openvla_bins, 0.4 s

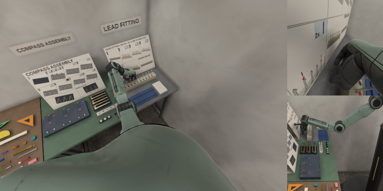R -123 -154 964, 7 53 84, 79 -55 29, 1, tips 22 41 129, 24 71 131, 8 52 90, -13 48 80. Base. Head 14 56. Camera 1532, 0 -56 -83

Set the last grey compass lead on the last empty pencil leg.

126 130 134 128 128 128 2 128 128 128 128 128 128 128 128 128 128 128 128 128 128 128 128 128
